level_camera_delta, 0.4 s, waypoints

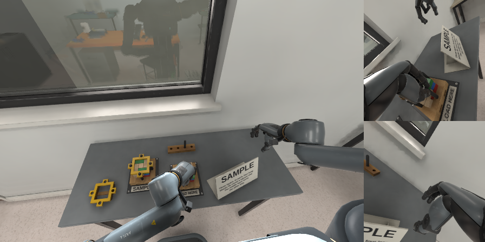R 349 523 368, -1 100 -1, -13 1 99, 62, tips 16 8 123, 27 86 125, 6 86 125, -13 40 66. L 24 615 238, 5 99 9, -55 10 -83, 1, tips 17 -37 123, 24 -54 124, 6 -53 124, -14 -42 56. Base. Camera 1517, 0 72 69, 100 0 0

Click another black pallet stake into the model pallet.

R500500500500500500501t500500500i500500500m500501500r500501499 L500506499500500501499t503477491i499513494m500512493r500500500 B500500500
